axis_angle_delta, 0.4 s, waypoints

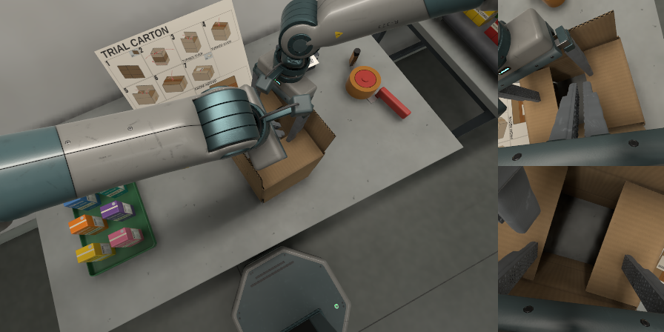R 603 -193 228, -3 17 -99, 97 23 1, 128. L 533 -157 319, 18 -45 -88, -97 5 -23, 8. Base. Camera 348 -12 807, 28 -11 -95, -47 -88 -4

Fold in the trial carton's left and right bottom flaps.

right position: -0.1 0.0 -0.4; rotation: -0.13 0.99 0.11 0.7
left position: 0.9 2.9 2.6; rotation: -0.66 0.35 -0.67 22.7; gripper: 0.9
base: 0.0 0.0 0.0
